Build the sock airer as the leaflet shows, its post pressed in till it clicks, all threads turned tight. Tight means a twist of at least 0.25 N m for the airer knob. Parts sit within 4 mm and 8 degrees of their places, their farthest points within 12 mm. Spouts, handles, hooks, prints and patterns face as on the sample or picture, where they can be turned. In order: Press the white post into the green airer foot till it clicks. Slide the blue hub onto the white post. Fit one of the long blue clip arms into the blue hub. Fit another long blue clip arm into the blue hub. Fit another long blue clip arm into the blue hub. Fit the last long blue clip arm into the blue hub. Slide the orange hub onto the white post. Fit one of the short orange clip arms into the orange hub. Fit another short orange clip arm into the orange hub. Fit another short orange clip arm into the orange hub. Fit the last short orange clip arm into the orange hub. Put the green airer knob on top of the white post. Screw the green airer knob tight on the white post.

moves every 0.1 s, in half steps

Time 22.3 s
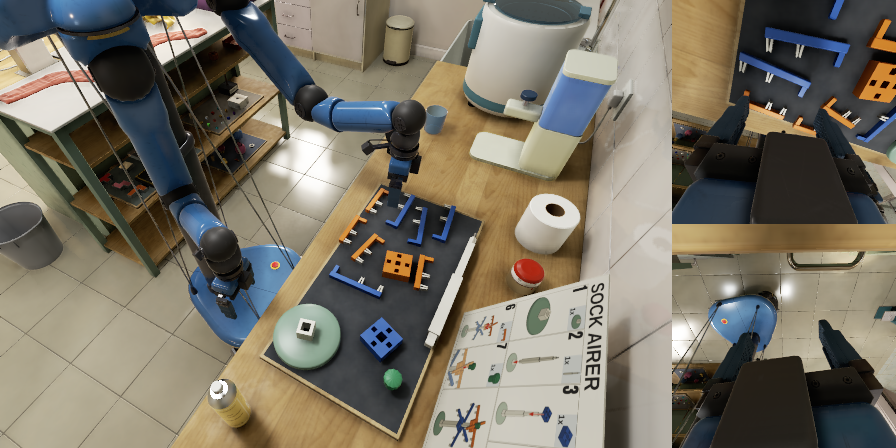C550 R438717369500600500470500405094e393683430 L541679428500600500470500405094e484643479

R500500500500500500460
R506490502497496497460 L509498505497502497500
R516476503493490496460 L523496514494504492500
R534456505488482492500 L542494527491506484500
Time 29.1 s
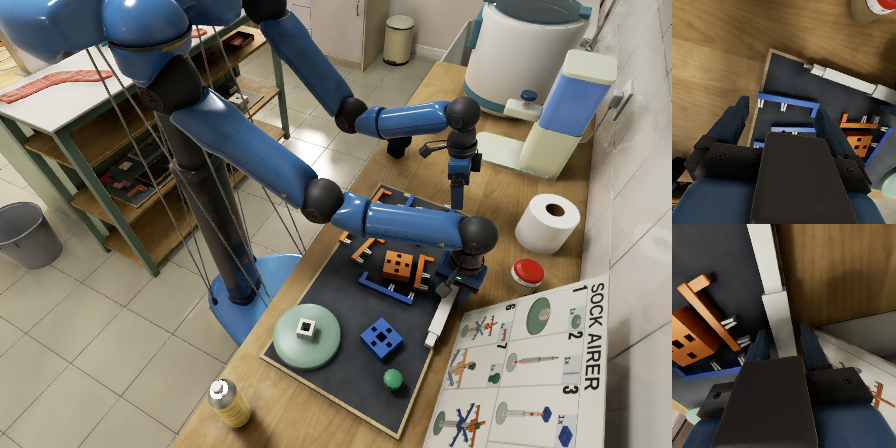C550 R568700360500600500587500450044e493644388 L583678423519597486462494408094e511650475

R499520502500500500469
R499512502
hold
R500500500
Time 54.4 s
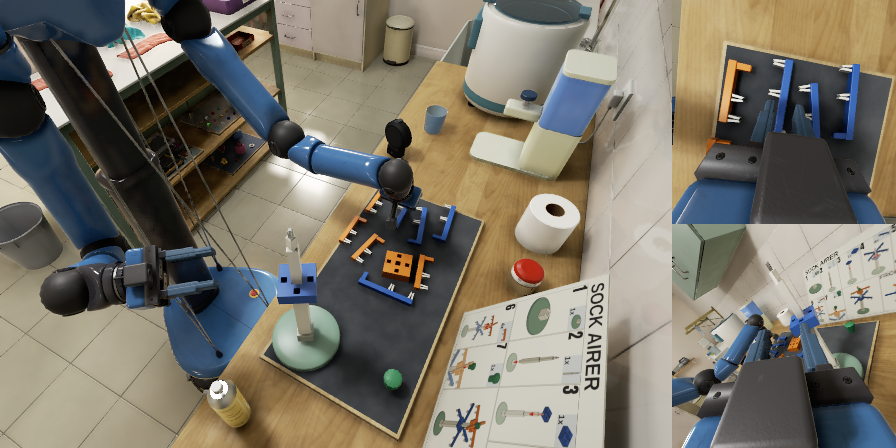C550 R450630336599495516517541410045e362682382 L548690427525586544587500451028e468650447

hold
hold
hold
hold
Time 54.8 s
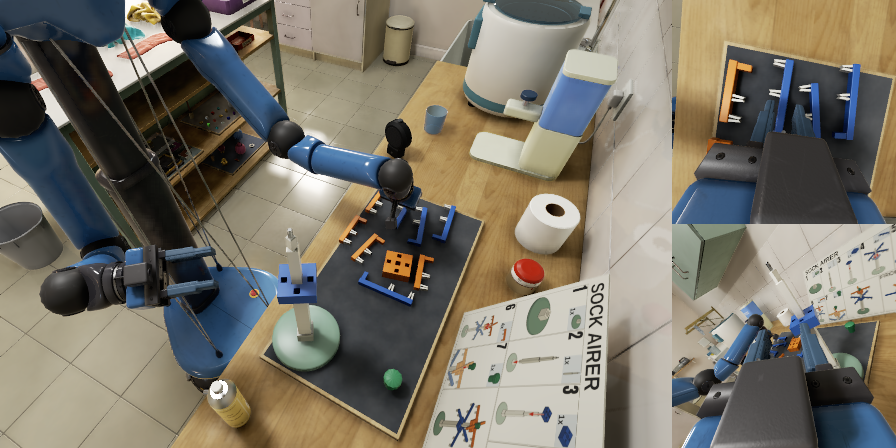C550 R450630336599495516517541410045e362682382 L548690427525586544587500451028e468650447

L502514501
L503528503497500501500
L503532505
L503532505
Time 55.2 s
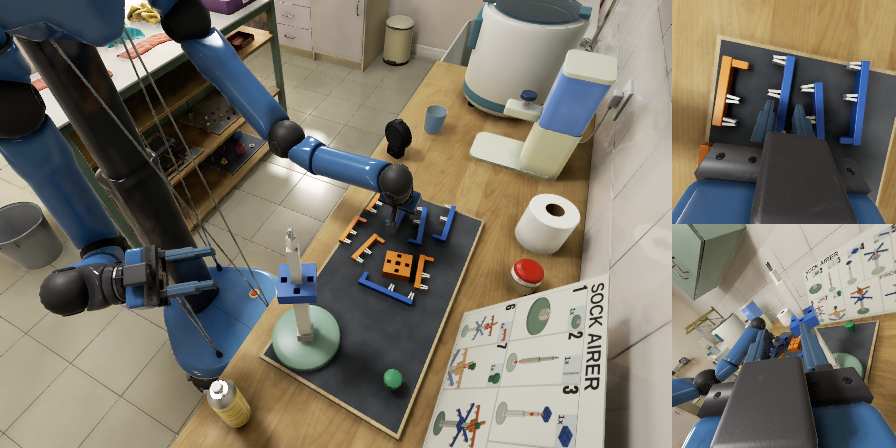C550 R450630336599495516517541410045e362682382 L548696428524587543587500451028e468650448

L503526503
L501520503500500500472
L499512502
L499506502
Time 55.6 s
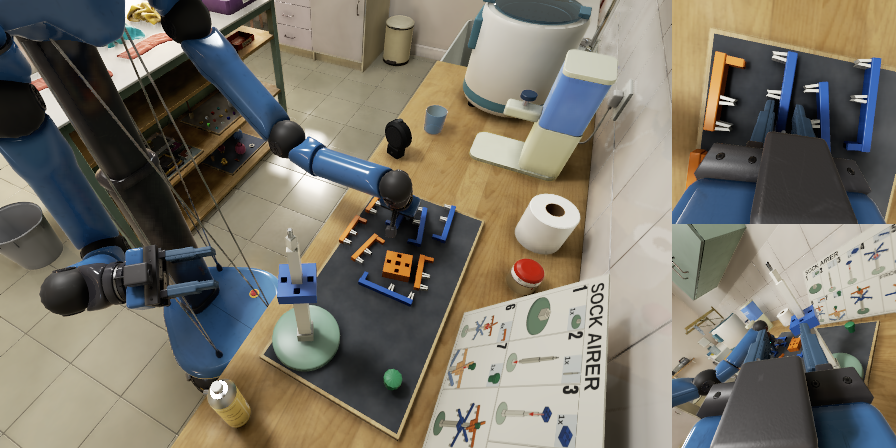C550 R450630336599495516517541410045e362682382 L549700428524587543587500451028e468650448

hold
hold
hold
hold
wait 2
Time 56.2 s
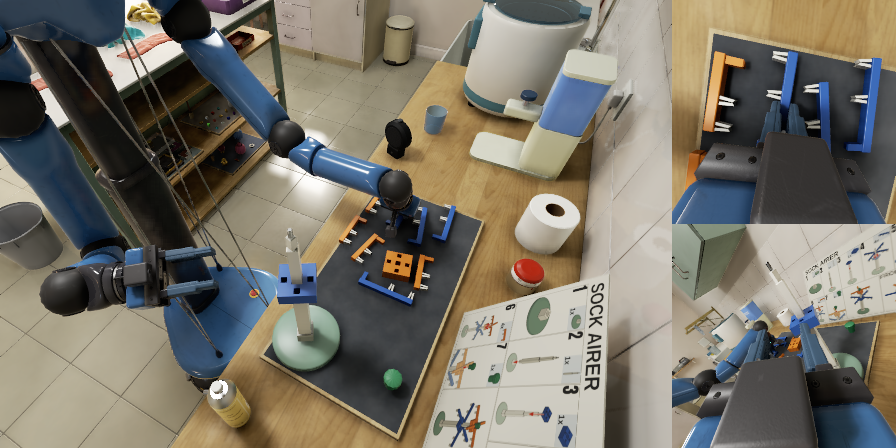C550 R450630336599495516517541410045e362682382 L549701429524587543587500451013e468650448

L500482500
L499462497
L496452486495506503500
L491448470490512509500
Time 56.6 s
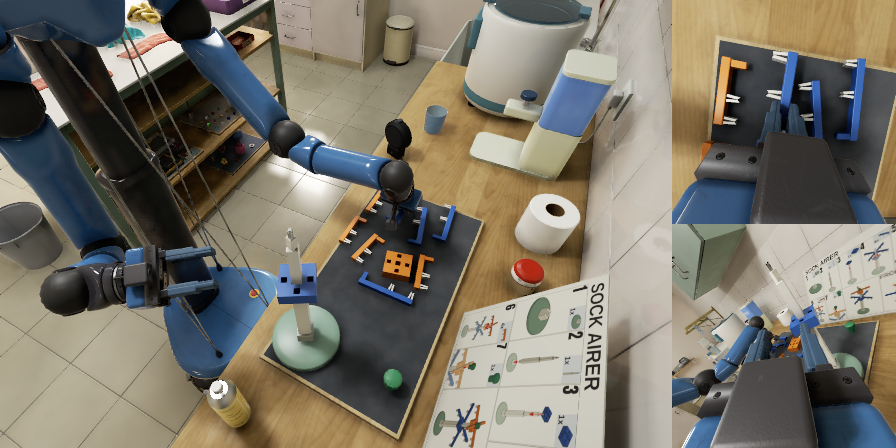C550 R450630336599495516517541410045e362682382 L548692426524588540585500448013e468650448

L482450447487518514500
L477456431482522515500
L480466440485520514500
L487478464490512509500
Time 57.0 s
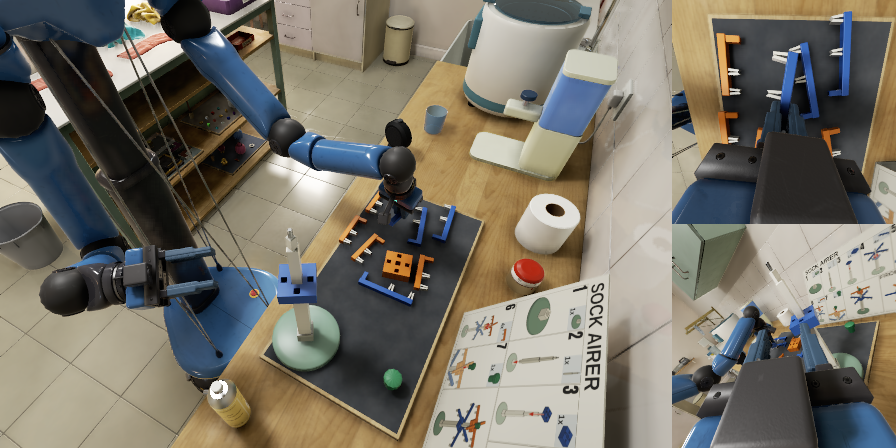C550 R450630336599495516517541410045e362682382 L544684414519594527577503436013e470646445

L493490483494506504500
hold
hold
hold
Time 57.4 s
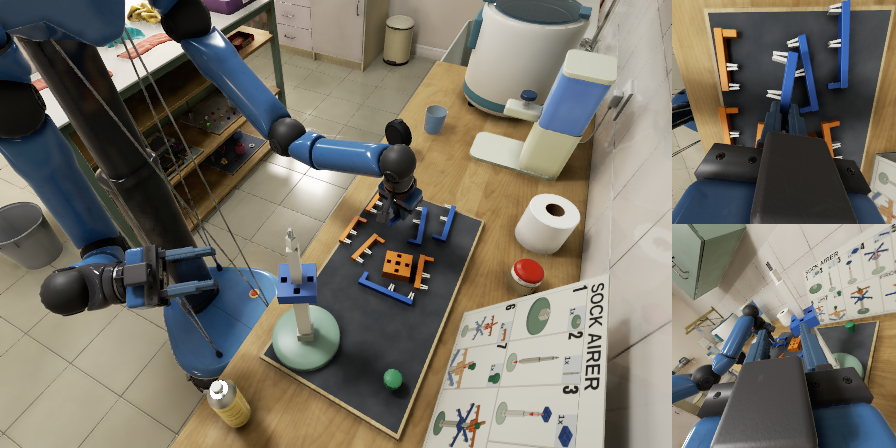C550 R450630336599495516517541410045e362682382 L543683412519595525576502434013e470645444

B500500499
B504506493
B510516482
B518527470
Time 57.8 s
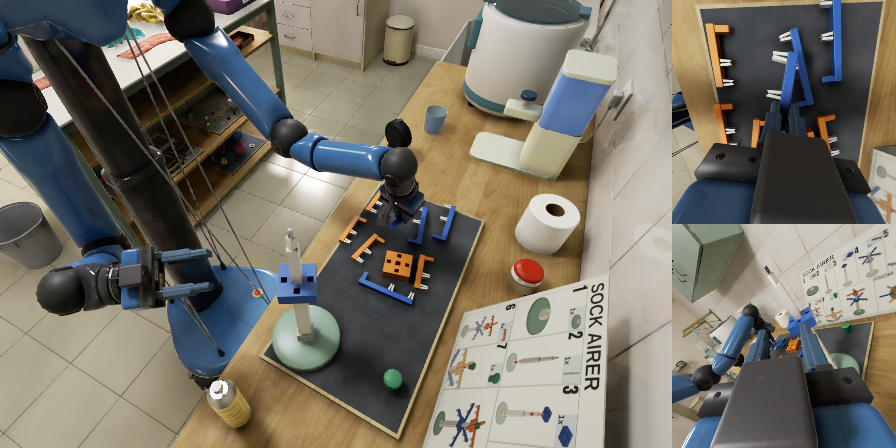C550 R449630334599494512513541410045e363682384 L545682407520595524573502432013e473646443

B524535461
B528541455
B529543452
R503500499502500501500 B529541453
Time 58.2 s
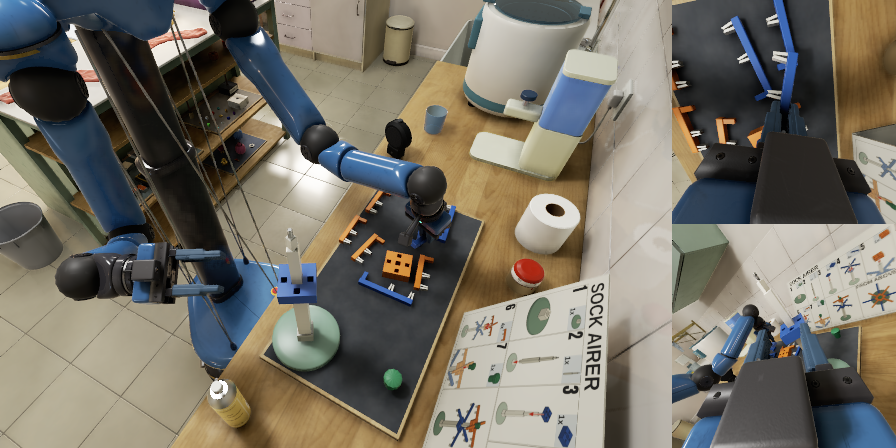C550 R454630333600495498500541409045e373682393 L560684392523595521563502422013e490646437

R495500496 B526536458
B520529465
B513520476
B506509488
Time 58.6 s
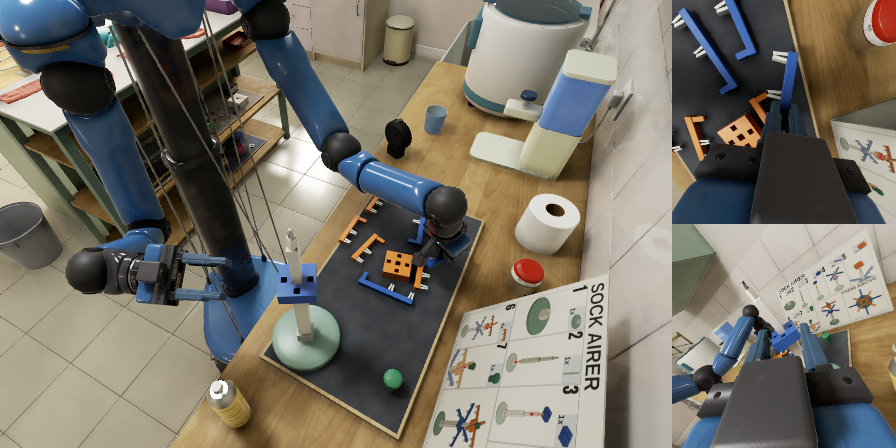C550 R456630330599496489492541409045e382682398 L566684378524595519555503417013e503645429

hold
hold
hold
hold
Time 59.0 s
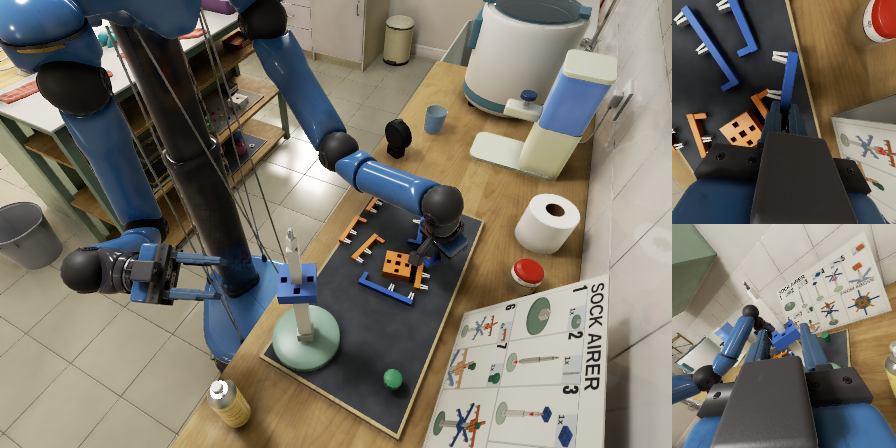C550 R453630330599495489492541409045e382682399 L564683378525595519555502417013e503646429

hold
hold
hold
hold
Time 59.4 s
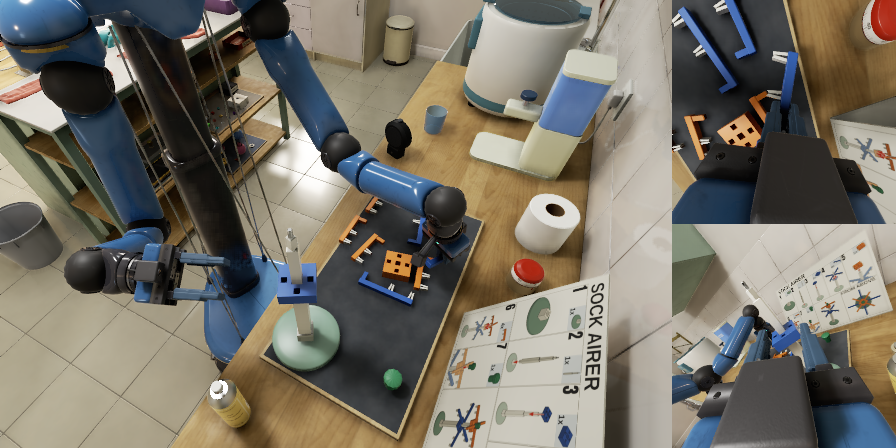C550 R455630330599495489492541409045e382682399 L566683379525595519555502417013e503646429

hold
L487488487493506502500
L476480471485514506500
L462470451475522511500
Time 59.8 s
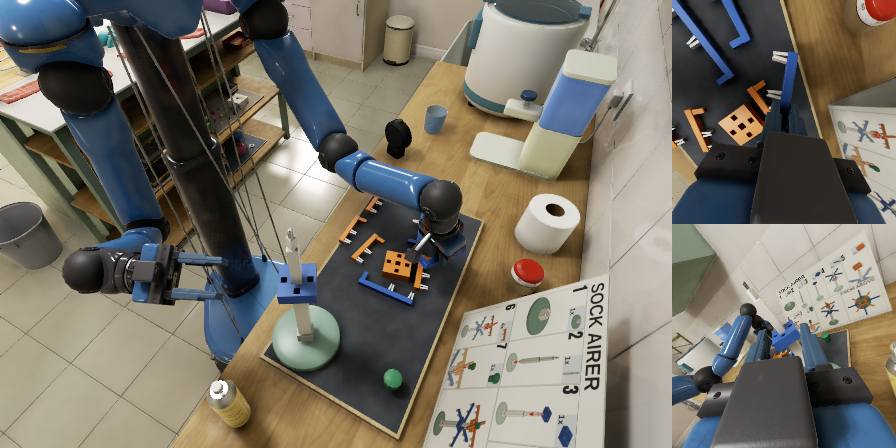C550 R454630330599495489492541409045e382682399 L561680374523597510549497413013e502646429

L450458435466528514500
L441450425461534516500
L435446423458536518500
L433442423458536518500
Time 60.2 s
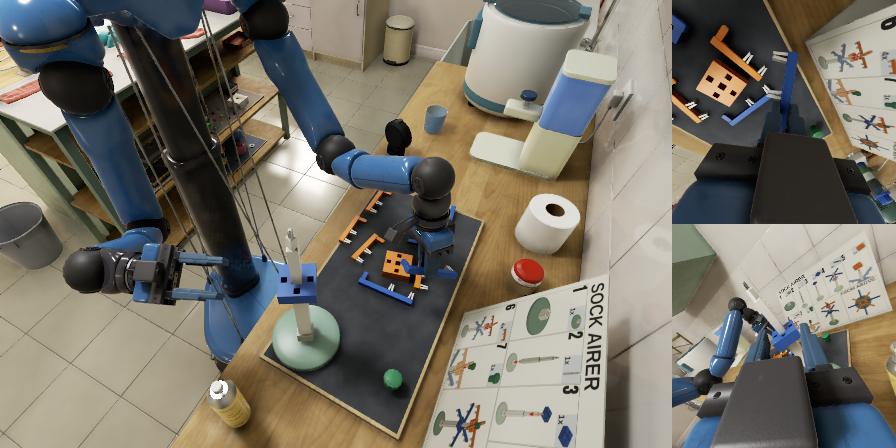C550 R455630330599495489492541409045e382682399 L548669357509597476527474407013e500648429

L431442424458536518500
L431440424456538517500
L430440426456538517500
L427438429456536517500
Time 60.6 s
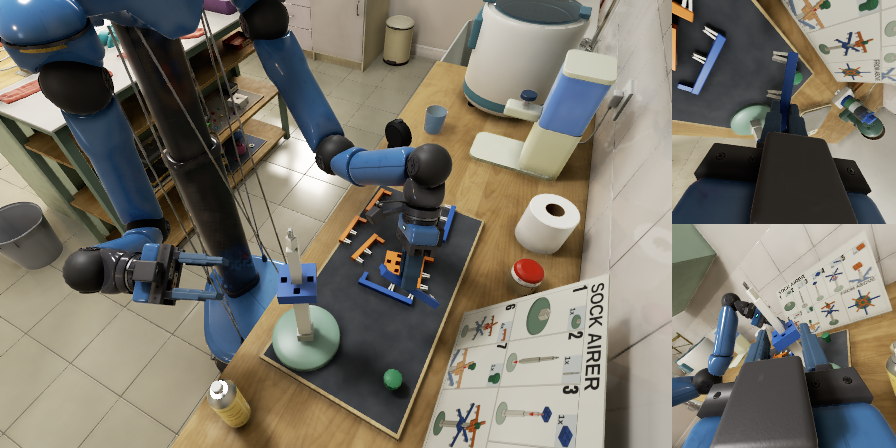C550 R455630330599495489492541409045e382682399 L532656341486584447506448415013e500647428

L426436431456536517500
L426436433456536517500
L427436435456536517500
L426438439456536517500
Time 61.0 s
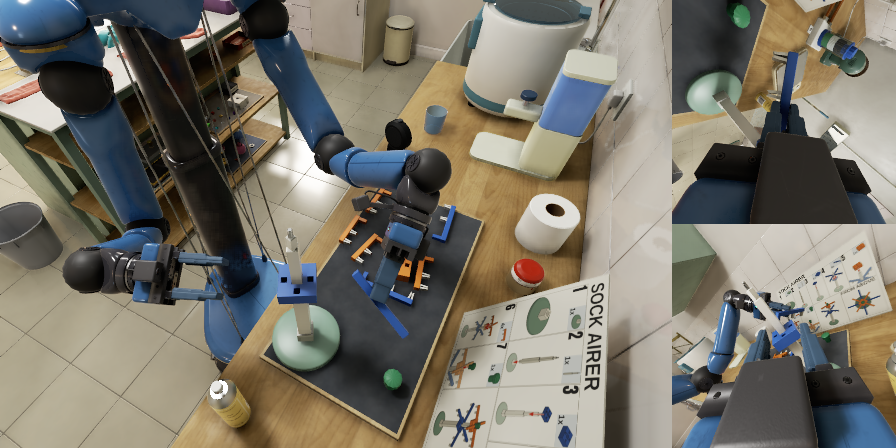C550 R455630330599495489492541409045e382682399 L516642326460560431493423437013e500645426

L424440443456536517500
L424442449456536517500
L426444458456536517500
L426454469458536518500
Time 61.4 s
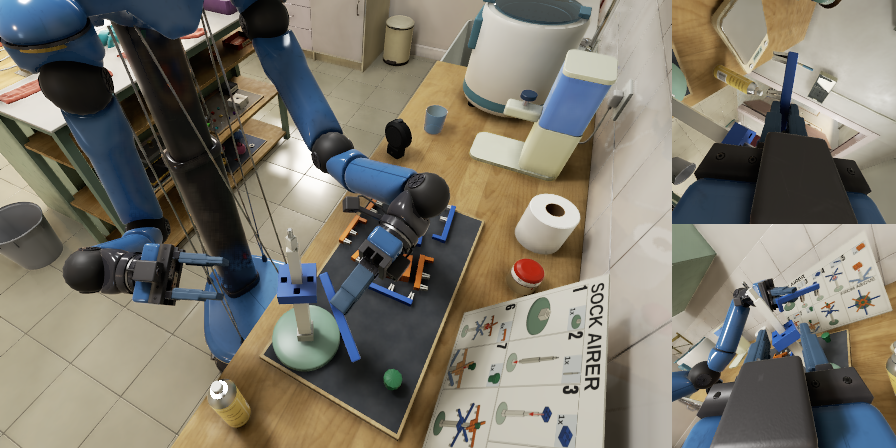C550 R455630330599495489492541409045e382682399 L499629316434530431491406468013e499640421

L426466481458536518500
L434484501460532518500
L444502515465530516500
L467518516477522511500
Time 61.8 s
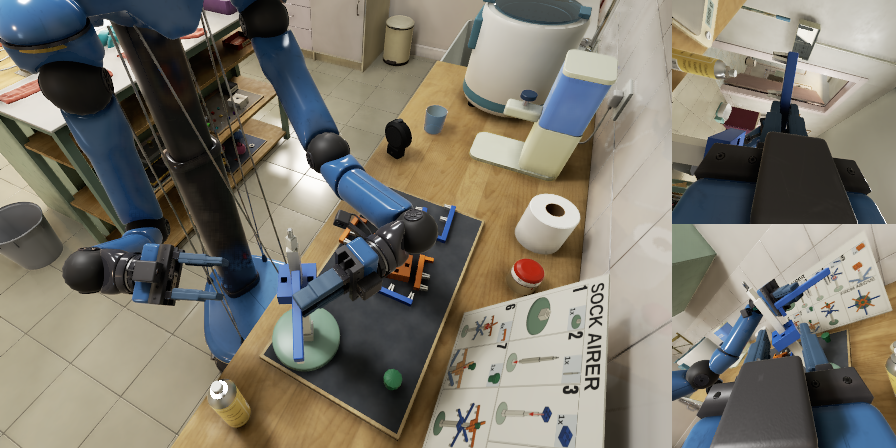C550 R455630330599495489492541409045e382682399 L486627316418505443498400494013e496638419

L485524512488512504500
L494520506
L497510501
L500504500500500500500
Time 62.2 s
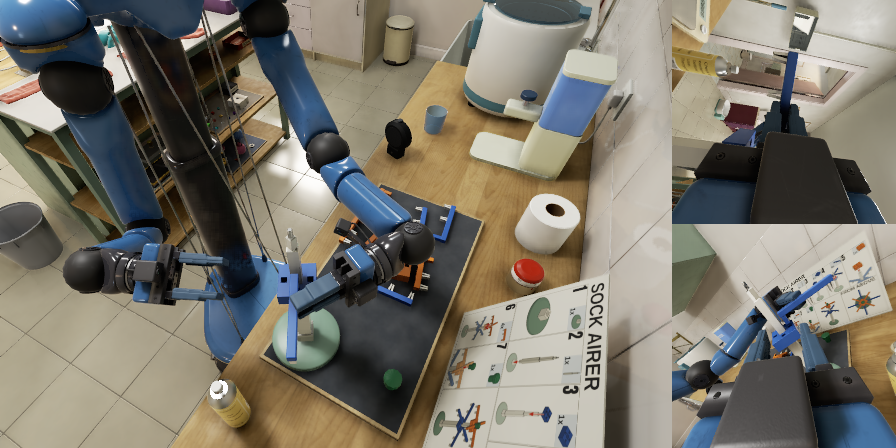C550 R455630330599495489492541409045e382682399 L484631317415500447500400500013e496638418

hold
hold
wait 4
L501500503
hold
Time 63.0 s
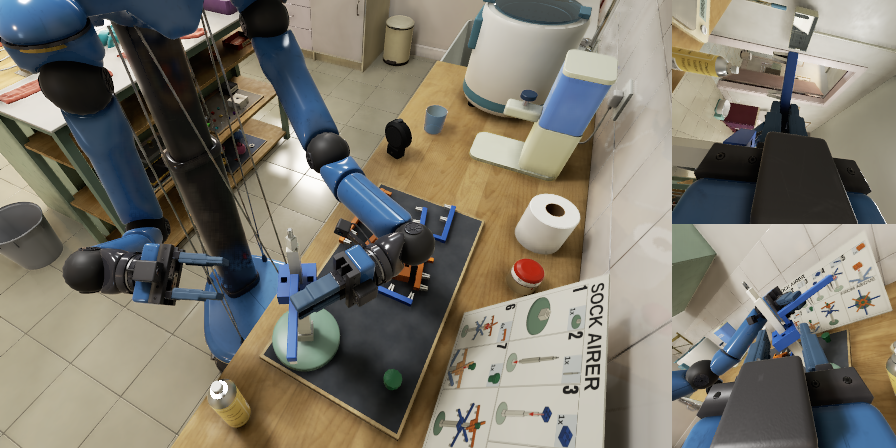C550 R455630330599495489492541409045e382682399 L484631318415500447500400500013e496638418

hold
hold
L500506500
L500512500
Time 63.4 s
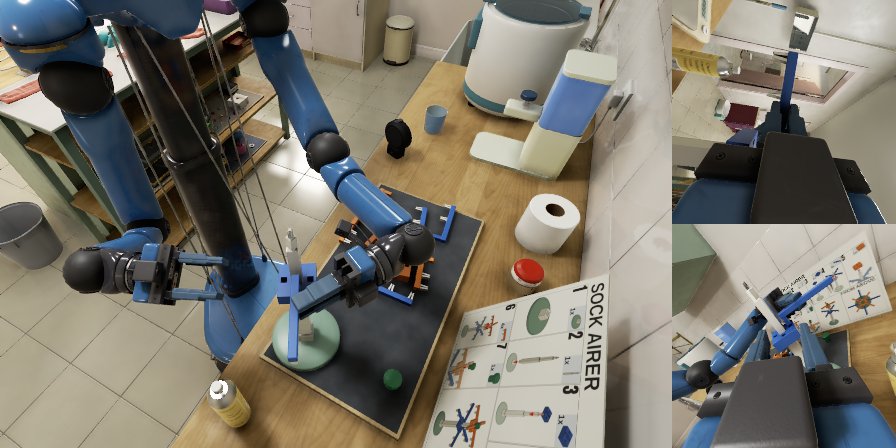C550 R455630330599495489492541409045e382682399 L485632318415500447500400500013e496638419

L499514502
L499516502
L500522500
L499528502
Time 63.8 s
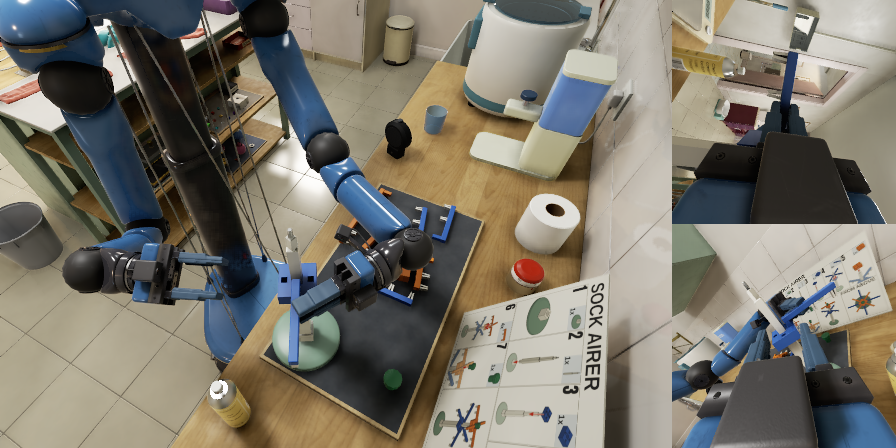C550 R454630330599495489492541409045e382682399 L484636318415500447501400500013e496638419

L499530502500502500500
L499530502
L499522502
hold
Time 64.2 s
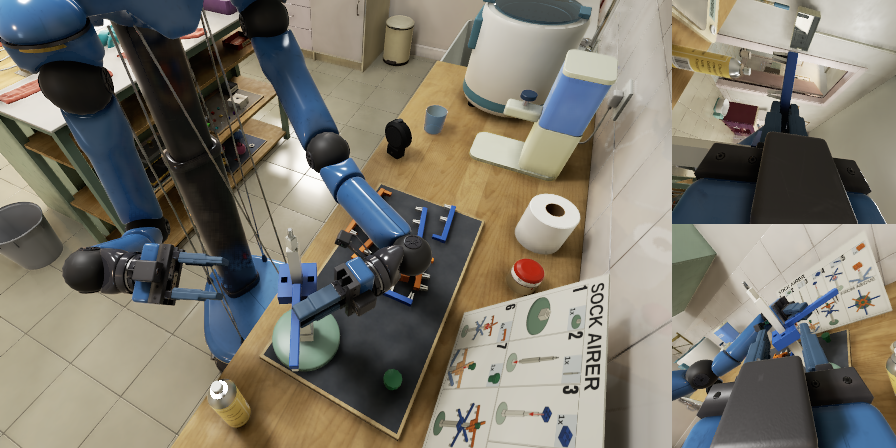C550 R454630330599495489492541409045e382682399 L484639318415499448501400499013e496638418

L499510502
hold
R503502499
R510518501494498504500 L499504502
R521538505489496509500 L499500502499500497515
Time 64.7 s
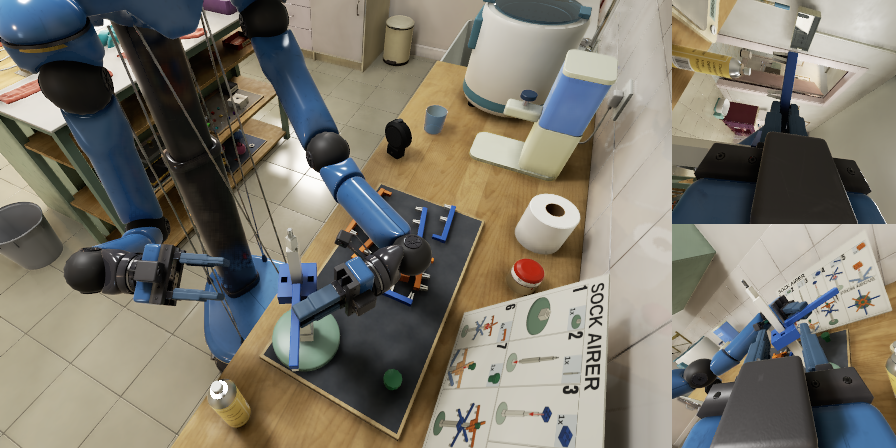C550 R455632330599496489492540409045e382682399 L484639318415499448501400499013e496638418

R535564510482492515500 L499498502
R545586515477488520500 L503498503
R551600517471486522500 L517498512
R554604516469486523500 L535500520
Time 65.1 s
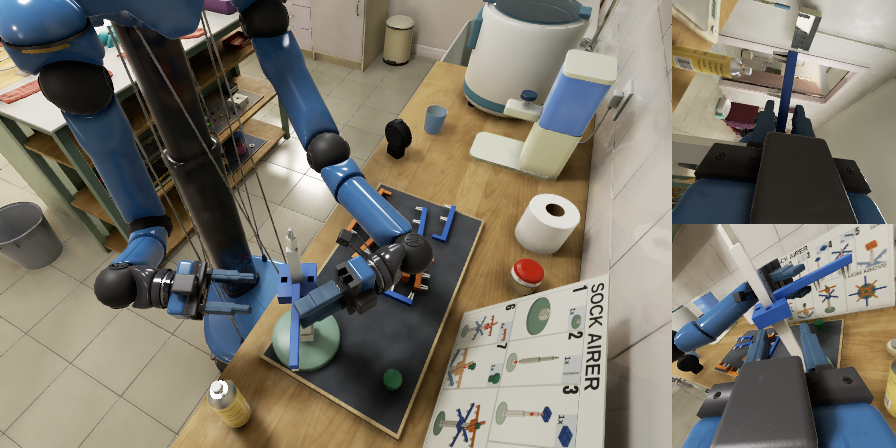C550 R465650333600509497495522403045e383682401 L486639319415500448500400500028e496638419

R552600515471488524500 L552504522505494491500
R546590513474490521500 L559512518511488480500
R532568511480492514500 L563526521517482470500
R519542506488494511500 L556540527524478462500
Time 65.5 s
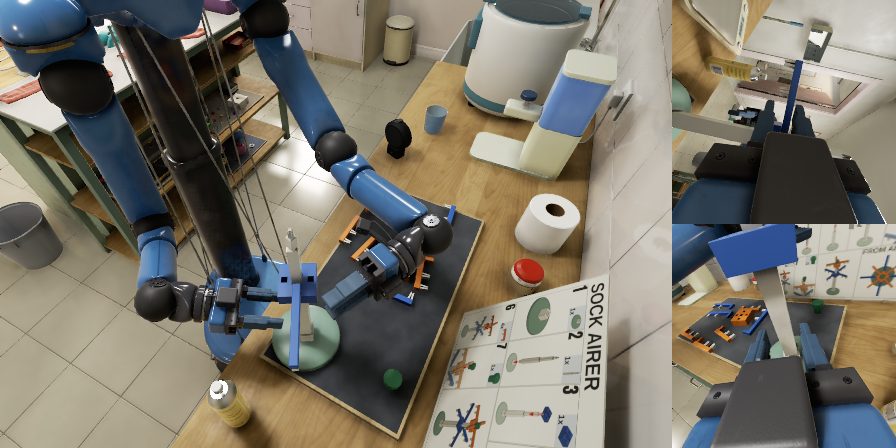C550 R475669336597523502502503400045e384682402 L499642323421516441487401491028e501641424

R508518503 L547550535527476458500
R499504502 L541552541527474458500
R497500501 L535554548527474458500
L531556553527476458500
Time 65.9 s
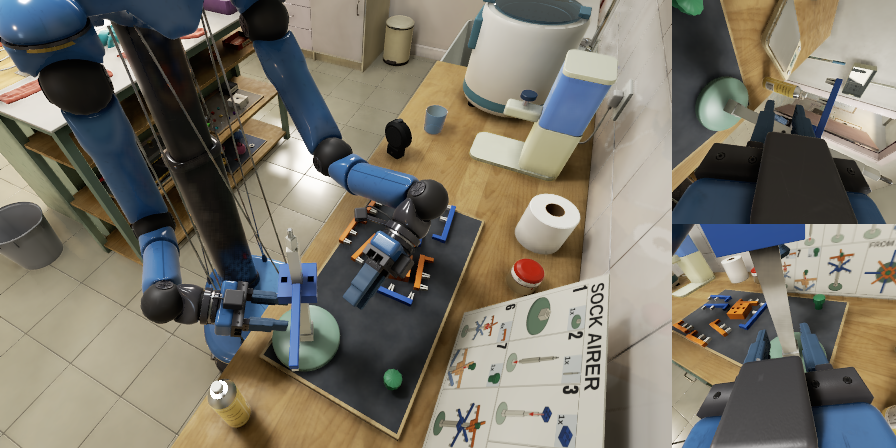C550 R476672336597526503503500400045e385682402 L508654332444551435461414467028e498652432

L528558554527476458500
L528558554527476458500
L529556556527476456500
L528554560527474456500
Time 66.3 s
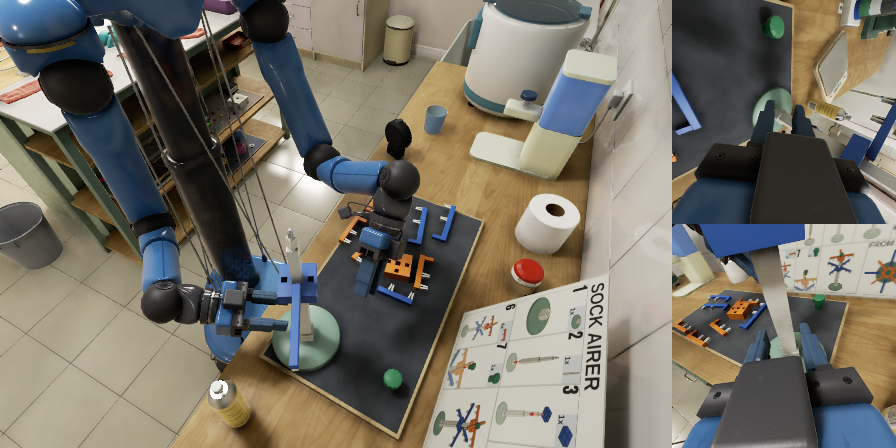C550 R476672336597526503503501400045e385682402 L515667345477577440445439442028e490661438

L526554561527474458500
L526554560529476459500
L525556557529476459500
L524556554527476458500
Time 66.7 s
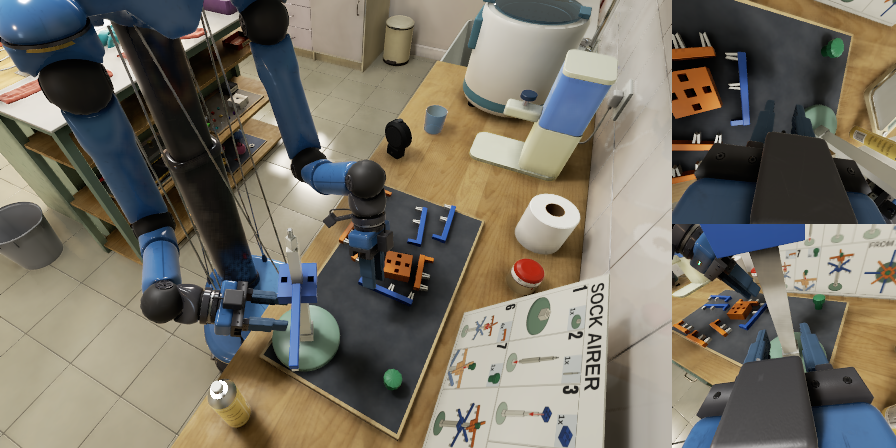C550 R476672336597526503503501400045e385682402 L522679358515589456445471422028e481669444

L523554546525478462500
L518550534522482467500
L512538521517486476500
L508522509509492486500
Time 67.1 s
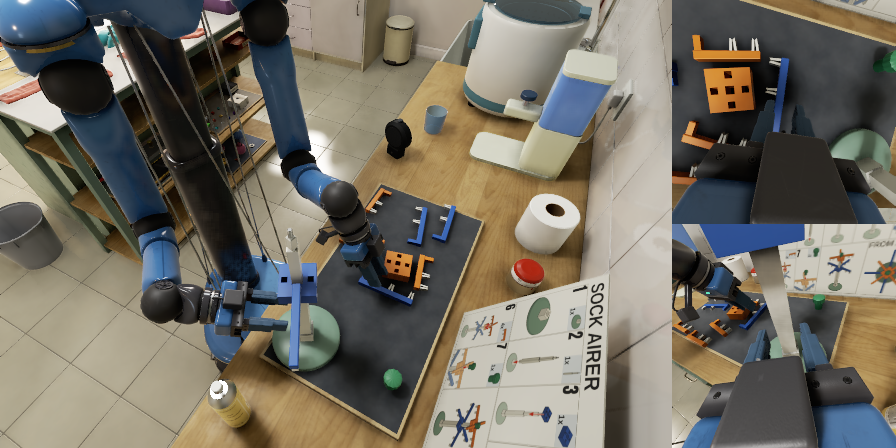C550 R476672336597526503503501400045e385682402 L526689366542587475453497412028e474672448

L503510503
L502504501503500499500
L500500500
hold
